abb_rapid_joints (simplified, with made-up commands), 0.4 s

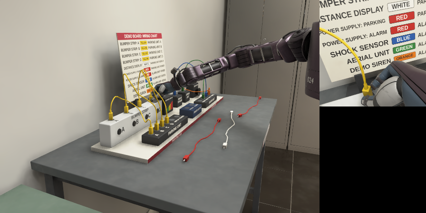R joints 54 72 -71 84 26 -27 129, 594 -447 114, 67 38 -64, 49 -87 1, 6, tips 14 25 106, 14 49 107, 6 37 53, -8 36 47, -18 35 43. Torso joints 671. Base. Camera 635 744 396, -6 -96 -26, -100 7 -1
MoveAbsJ [53.5,72.5,-70.7,83.6,25.9,-27.1,128.9], v10, fine, tool0;
g_MoveTo 5.7;
Set_thumb [14.1,25.1,105.7];
Set_index [13.9,49.5,107.0];
Set_middle [5.7,37.5,52.7];
Set_ring [-8.5,35.7,47.2];
Set_little [-18.4,35.4,42.8];
Set_torso [670.9];
Set_base [0.0,0.0,0.0];

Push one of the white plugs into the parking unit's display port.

MoveAbsJ [54.9,79.1,-70.3,91.1,30.1,-29.2,126.8], v100, fine, tool0;
g_MoveTo 17.3;
Set_thumb [12.3,18.5,104.5];
Set_index [13.1,60.1,105.2];
Set_middle [5.7,36.1,61.4];
Set_ring [-8.5,34.7,51.5];
Set_little [-18.5,33.1,46.3];
Set_base [-0.1,-0.2,0.0];
